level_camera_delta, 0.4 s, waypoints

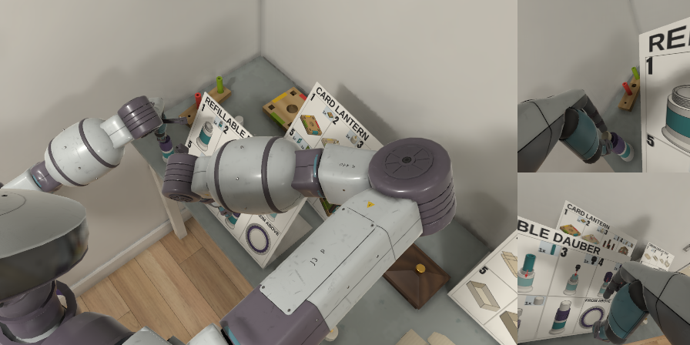R -41 987 514, 0 100 0, 98 0 21, 31, tips 21 22 153, 22 94 154, 8 54 93. L -290 1055 805, -2 100 3, 20 3 -98, 6, tips 22 -39 153, 24 -75 155, 9 -56 79. Base. Camera 1191, 0 85 53, 100 0 0

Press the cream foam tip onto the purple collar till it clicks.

R500500500500500500499t500500500i499500500m500500500 L499506500500500500494t502488497i502512497m500500500 B500500500
